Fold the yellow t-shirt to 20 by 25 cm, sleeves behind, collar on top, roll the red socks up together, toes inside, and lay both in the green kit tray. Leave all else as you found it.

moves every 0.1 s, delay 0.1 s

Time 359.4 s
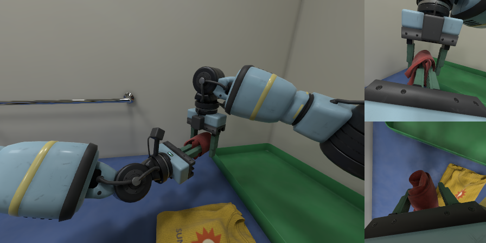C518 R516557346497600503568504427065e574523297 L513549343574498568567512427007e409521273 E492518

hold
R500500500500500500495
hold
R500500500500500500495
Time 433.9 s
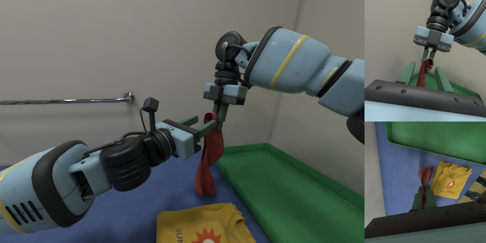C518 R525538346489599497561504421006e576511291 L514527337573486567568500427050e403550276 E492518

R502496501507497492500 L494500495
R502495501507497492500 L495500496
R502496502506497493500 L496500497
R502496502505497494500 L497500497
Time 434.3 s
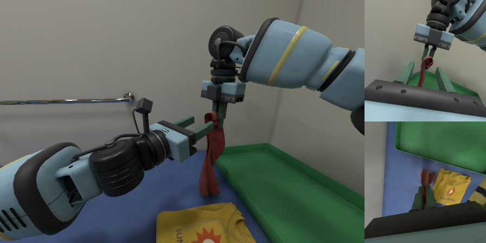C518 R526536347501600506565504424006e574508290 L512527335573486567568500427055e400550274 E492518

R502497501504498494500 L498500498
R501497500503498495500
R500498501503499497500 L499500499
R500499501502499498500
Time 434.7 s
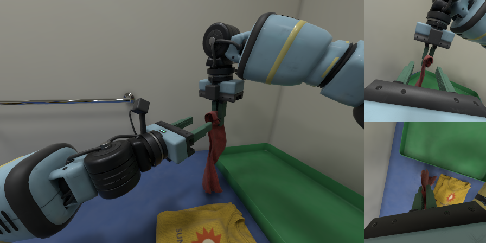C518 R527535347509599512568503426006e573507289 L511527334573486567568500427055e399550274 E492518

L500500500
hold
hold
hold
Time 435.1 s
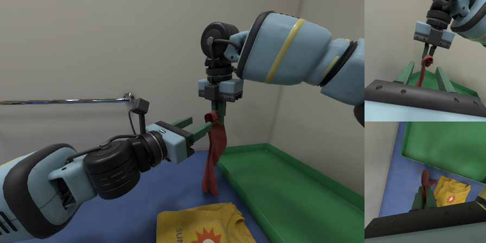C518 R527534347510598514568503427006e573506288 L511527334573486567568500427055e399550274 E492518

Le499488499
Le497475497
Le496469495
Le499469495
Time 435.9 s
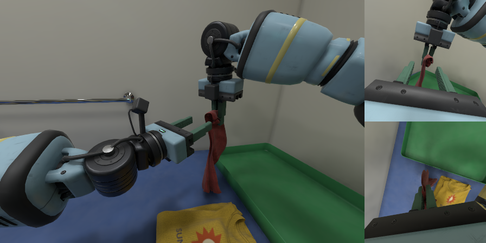C518 R527534347510598514568503427006e573506288 L511527334573486567568500426055e398532271 E492518

Le506469492
Le508468491
L500499500e513467491
Le515467490
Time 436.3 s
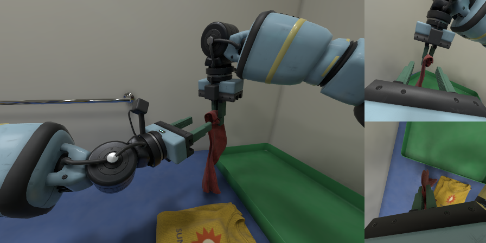C518 R527534347510598514568503427006e573506288 L511527334573486567568501426055e401519268 E492518

Le514470490
hold
L500500500
L499500501
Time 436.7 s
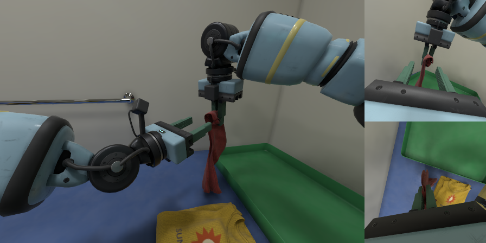C518 R527534347510598514568503427006e573506289 L511527334573486567568501426055e406509265 E492518

hold
hold
hold
R500499500 L500500500494501496500
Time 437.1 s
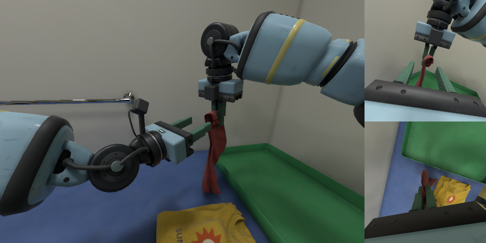C518 R527535347510598514568503427006e573506288 L511527334573486567568500426055e406509264 E492518

L501500500489502491500e492515505
R500499500 L501500500488502489500e488522507
R500499500 L500500500488502489500e490522507
R500498500 L500499500487502489500
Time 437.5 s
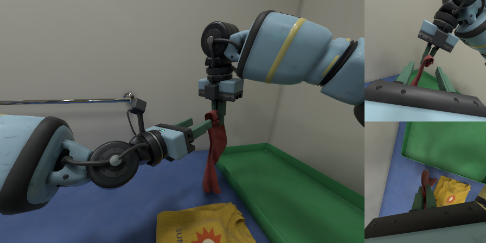C518 R527534347510598514568503427006e573506288 L511527334573487567565481426055e403514266 E492518

L500499499487502489500
R500499500 L500499500487502489500
R500499500 L500500500487502489500
L501499500487502489500
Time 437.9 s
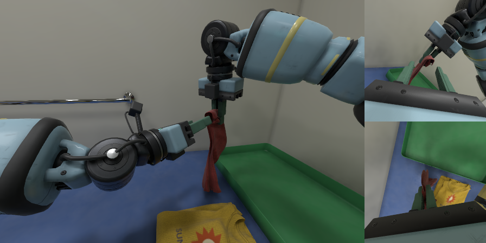C518 R527533347510598514568503427006e572506288 L511526334573488567557457430055e401519268 E492518

R500499499 L501499500487502489500
R500498500 L500499500487502488500
L500499500486502488500
R500499500 L500500500486502488500
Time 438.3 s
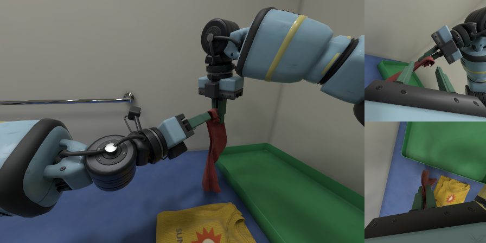C518 R527533347510598514568503427006e572506288 L511526334573489568546435440055e400523269 E492518

L501499500486502488500
R500499500 L501499500486502488500
R500499500 L500499500486502487503
R500499500 L500499500485502487500
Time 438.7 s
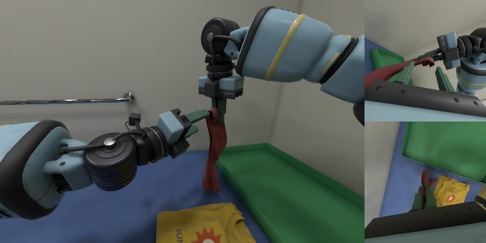C518 R527532347510598514568503427006e572505288 L511526334573490568530416454056e399527270 E492518

R500499500 L500499500485502488500
R500498500 L500498499486502488500
L500499499486502487500
L501500500485502487500
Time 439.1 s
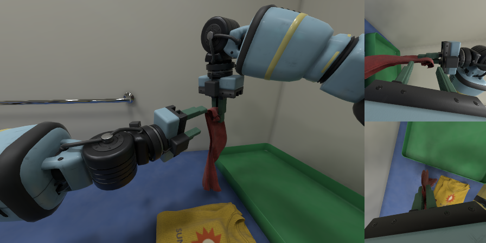C518 R527532347510598514568503427006e572505288 L511525334573491567512404473058e398531271 E492518

L501500500485502488500e501506502
L501499500486502488500
L500499500486501487500
L500499500485501487500
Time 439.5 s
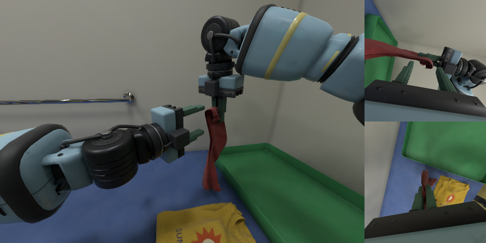C518 R527532347510598514568503427006e571505288 L512525334573491567493400495058e398535272 E492518

L501499499485502487500
L501499500485502488500
L500499500486501488500
L500499500486501487500e502507502
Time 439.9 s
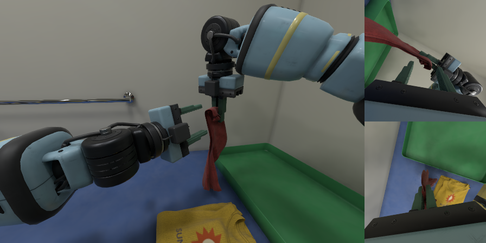C518 R527532347510598514568503427006e571505288 L512524334574493567475405517058e399539273 E492518

L500500500485501487500
L500499500485502488500
L501499500486502488500
L501498500486501488500
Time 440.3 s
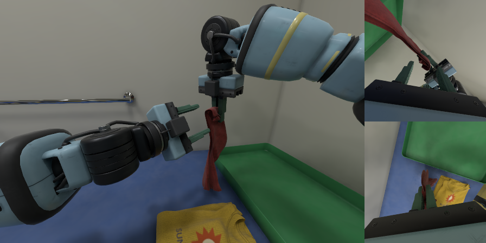C518 R527532347510598514568503427006e571505288 L512524334574494567458417538058e399542273 E492518

L501499499486501488500
L500499499486501488500
L500500500486501488500
L500499500487501488500
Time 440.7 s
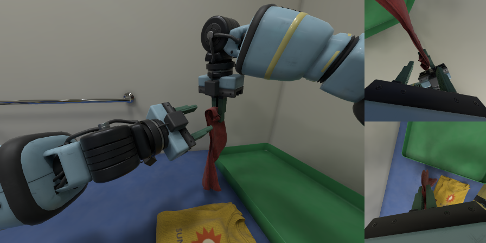C518 R527532347510598514568503427006e571505288 L512523334574494567446436554058e400547274 E492518

L501499500487501488500
L501499500487501489500
L501499500487501489500
L500500500487500489500
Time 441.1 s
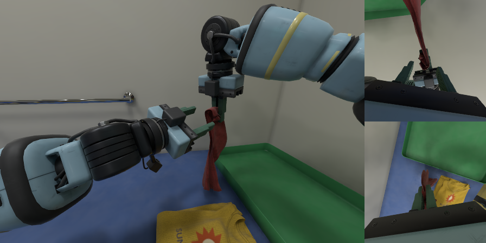C518 R527532347510598514568503427006e571505288 L512523334574495567437458566058e402552275 E492518

L500499500487500489500
L500499500487501489500
L500499500487501489503e504507501
L501500500488500489500
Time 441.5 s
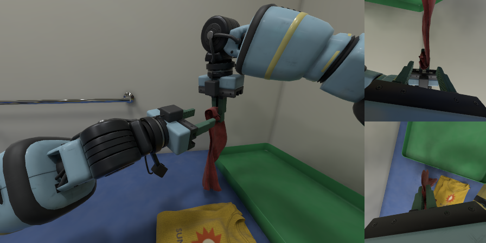C518 R527532347510598514568503427006e571505288 L512523334574496567433483572058e404556276 E492518

L501499500489500490500
L500500500493500494500
hold
hold
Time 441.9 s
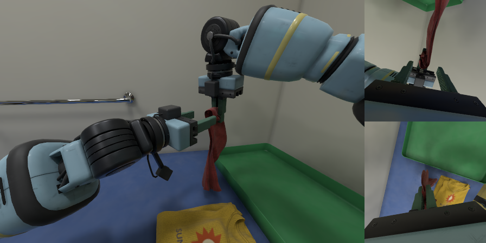C518 R527532347510598514568503427006e571505288 L512523334573496568432501573061e406560277 E492518

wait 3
L502500501
L503500502
L504500504
L505500506
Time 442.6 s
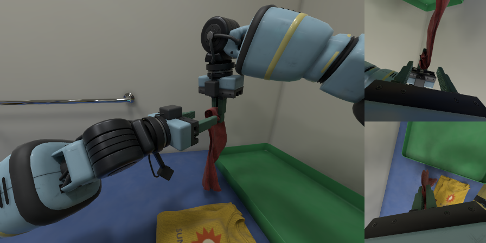C518 R527532347510598514568503427006e572505288 L513523334573496568432500573061e407560277 E492518

L507500507
L508500507
L508501507
L509501508
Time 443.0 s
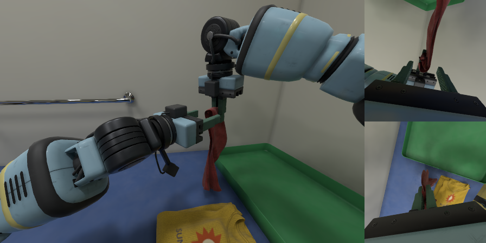C518 R527532347510598514568503427006e571505288 L516523337573496568432500573061e410560278 E492518

L509500508
L509500508
L508500508
L508500507
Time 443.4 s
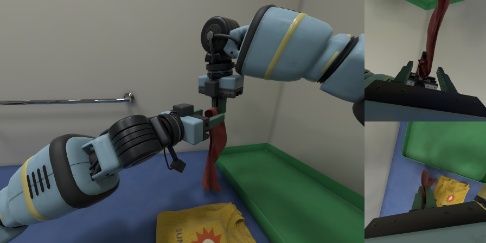C518 R527532347510598514568503427006e571505288 L520523340573496568432500573061e414559280 E492518

L507500506
L506501506
L505501504
L503500503e502495501
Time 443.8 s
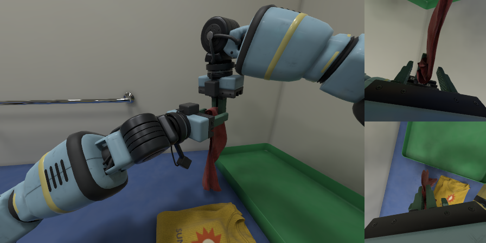C518 R527532347510598514568503427006e571505288 L523523343573496568432500573061e417559281 E492518

L502500502
hold
hold
L500500500500500500487
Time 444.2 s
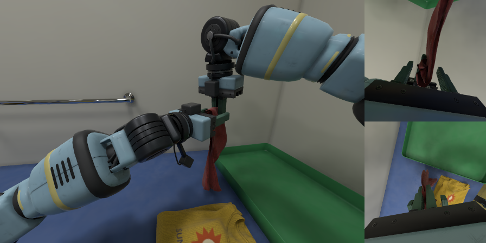C518 R527532347510598514568503427006e571505288 L524523344573496568432500573061e418558281 E492518

hold
hold
hold
L500500500500500500488
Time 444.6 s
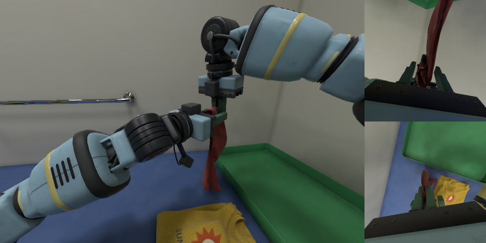C518 R527532347510598514568503427006e572505288 L524523344573496568432500573048e418558281 E492518

hold
L499500500500500500489
hold
R500500500500500500490 L499500501500500500479
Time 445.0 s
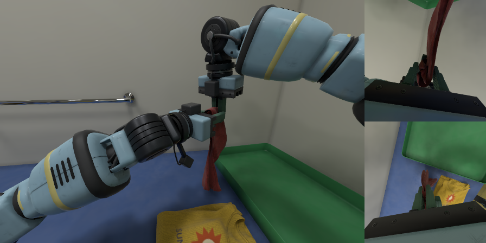C518 R527532347510598514568503427005e571505288 L524523344573496568432500574035e418558281 E492518

hold
L498500502
hold
hold
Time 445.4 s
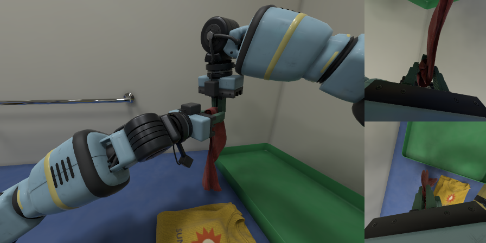C518 R527532348510598514568503427005e571505288 L524523344574496567433500574035e418558281 E492518

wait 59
L498500501500500500513
hold
hold
hold
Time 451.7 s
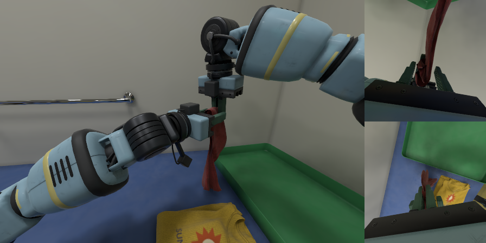C518 R527532347510598514568503427006e571505288 L523523345574496567433500574048e417557281 E492518

hold
R500499500499499501500 L499500499
R500499500497499503500 L498500498
R500500500496499504500 L497500498
R500501500496500504500 L497501498
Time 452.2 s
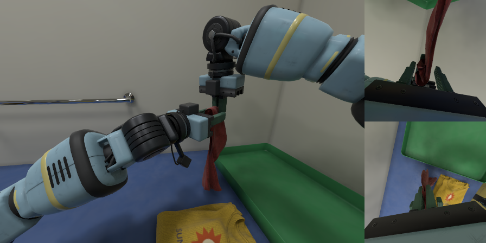C518 R527532347507599511568503427006e571506288 L522523344574496567433500574048e417558281 E492518

R500500500498500503500
L500500499
hold
L500500499500500500488
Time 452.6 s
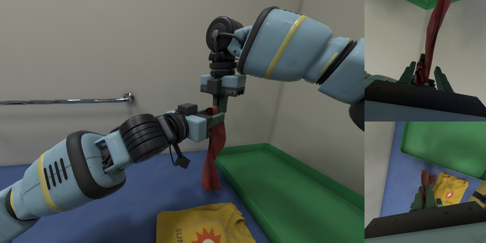C518 R527532347504600509568504427006e572506289 L522524343574496567433500574048e416558281 E492518

hold
hold
hold
L500500500500500500488
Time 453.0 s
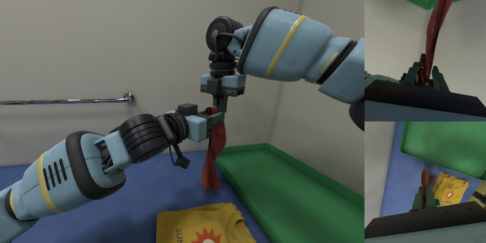C518 R527532347504600509568504427006e572506289 L522524343574496567433500574036e416558281 E492518

hold
L500500500500500500490
hold
L500500501
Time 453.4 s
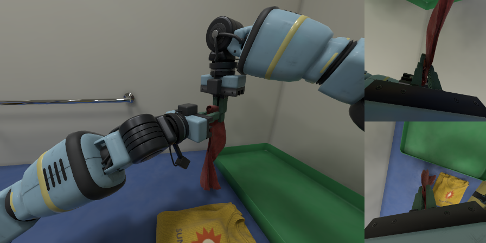C518 R527532347504600509568504427006e572506289 L522524343574496567433500574014e416558281 E492518

hold
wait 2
L500500501500499500493
L500500501500499500493
L500500501500500500494
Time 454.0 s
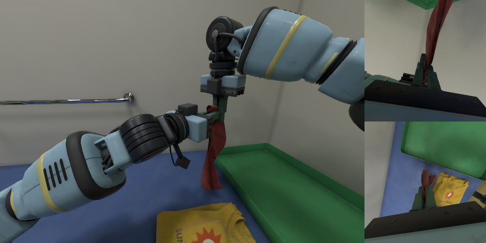C518 R527532348504600509568504427006e572506289 L522524343574496567433500574008e416558281 E492518

hold
hold
hold
hold
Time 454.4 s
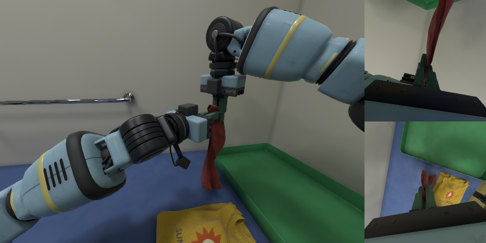C518 R527532348504600509568504427006e571506289 L522524343574496567433500574007e416558281 E492518

hold
R500500500500500500500
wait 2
L499500501
R500500499500500500514
L499500501500499500500
R500500500500499500525 L499500501501499500500
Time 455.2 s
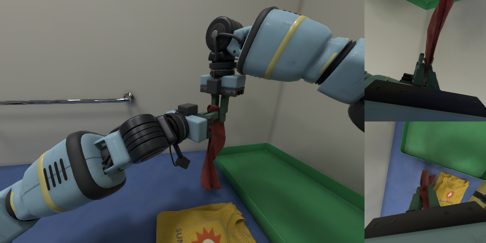C518 R527532348504600509568504426020e571506289 L522524343574496567432500574007e416558281 E492518

L500500500502499500500
R500500500500500500514 L501500499502499499500
R501499500500500501500 L501500499502500499500
R502497500500500502512 L500500500502500500500
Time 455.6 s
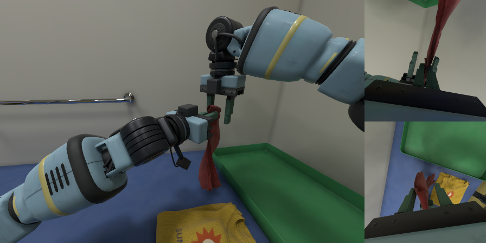C518 R527532348504600509568504427048e571506289 L522524343573494568431499573007e417560281 E492518

R503496500500499503500 L499500501503500501500
R503495501501499503515 L500500500504500501500
R504493502501500503500 L500500500504500501500
R504492503501500504516 L500500500504500501500
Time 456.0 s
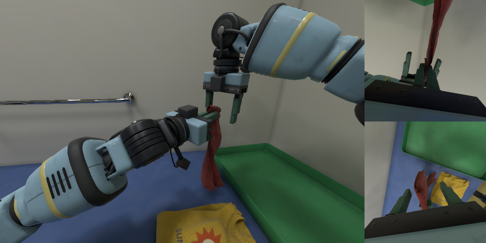C518 R528530348500600510569507428075e573506288 L522524343573492568431495573007e416561281 E492518

R504492503501500505500 L500500500504499501500
R504493502501500505513 L500501500504499502500
R504493502501500504500 L501500499505500502500
R504493502501500504508 L500500500506500502500
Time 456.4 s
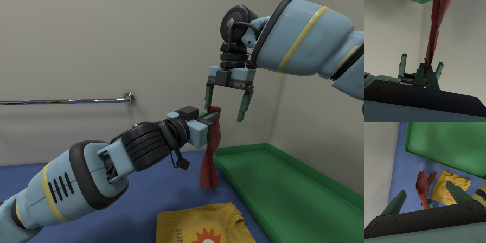C518 R530527349493599511568513428102e575506288 L522524343572489568431489572007e417562280 E492518

R503494502501500503500 L500500500506499503500
R503496502501500503500 L500500500505499503500
L500499500504500502500
R501499500 L500500500502500501500
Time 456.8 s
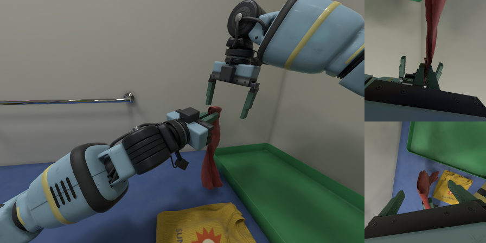C518 R531524350488599513567517428110e577506288 L522524343572487568431481570007e417563280 E492518

hold
hold
hold
L501499499506499505500
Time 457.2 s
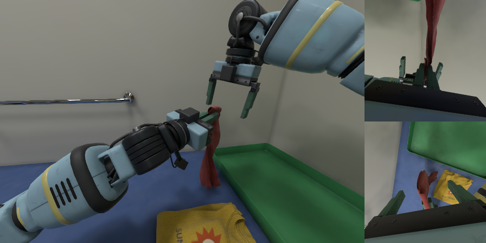C518 R531524350488599512567517428110e578506287 L522524343572486568431480570007e416563280 E492518

L501499499512499509500
L501500499514498511500
L500501500513497511500
L500500500513497512500
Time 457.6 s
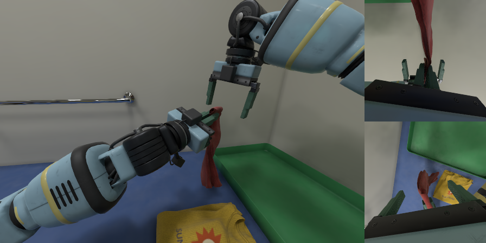C518 R531524350488599512567517428110e578506287 L522524343573485567433460563007e415561280 E492518

L499500500514498512500
L499501500514498511500
L500500500514497511500
L501501500513497512500e498488500
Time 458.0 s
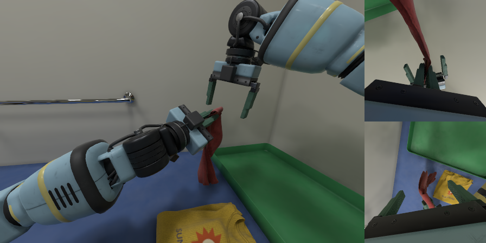C518 R531524350488599512567517428110e578506287 L522524343573483567440438550007e414557280 E492518

R500500500 L500500500513497511500
L499500500514497511500
L500502500514497511500
L500501500513497511500
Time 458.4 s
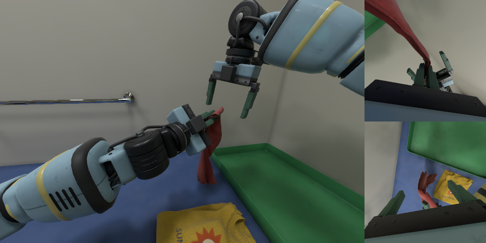C518 R531524350488599512567517428110e578506287 L522524343572482567450420533007e413554280 E492518

L500501500513497512500e497488499
L500501500514497512500
L500501500514497511500
L500501500513497511500
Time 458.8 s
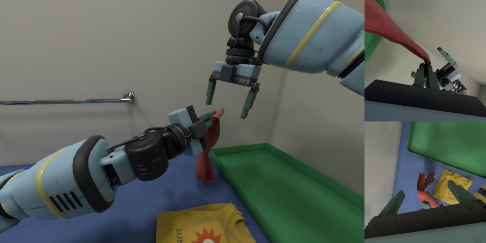C518 R531524350488599512567517428110e578506288 L522524343572481566464408513007e412550280 E492518

L500501500513496511500
L500501499514496511500
L500502499514497511500e499490499
L500501500513497512500
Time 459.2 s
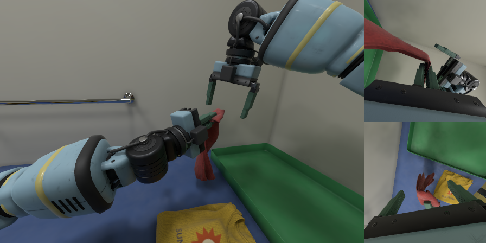C518 R531524350488599512567517428110e578506288 L522525343572480566479402493007e411548279 E492518

L500501500513496512500
L500502500513496511500
L500502501513496511500
L500502501513496512500
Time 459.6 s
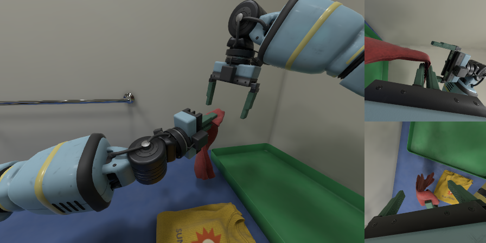C518 R531525350488599512567517428110e578506288 L522526343572479566496404473007e411543279 E492518

L500501500513497512500
L500501499513497512500
L499502500513496512500
L500502500513496512500
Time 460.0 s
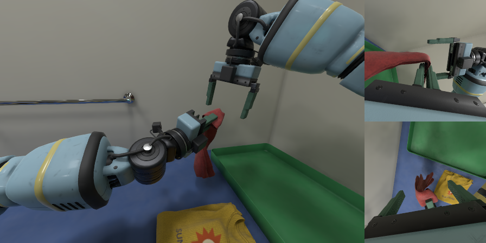C518 R531525350488599512567517428110e578506288 L522526343572479566515412455007e411539278 E492518

L500502500513496512500
L500502500513496512500
L500502500512497512500
L500502500513497512500
